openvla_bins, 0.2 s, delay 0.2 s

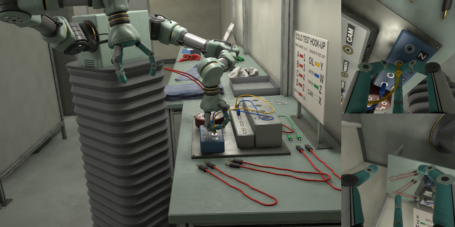R -111 -110 1048, 23 97 8, 43 -17 89, 100, tips 0 -58 147, 50 29 147, -50 29 146. L 170 64 1388, 11 93 35, -55 35 -76, 8, tips 0 13 131, 10 -6 131, -11 -5 131. Base. Camera 561, -8 -95 -29

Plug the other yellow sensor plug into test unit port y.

128 128 128 128 128 128 180 128 128 128 128 128 128 128 128 128 129 132 129 128 128 128 0 128 128 128 128 128 128 128 128 128 128 128 128
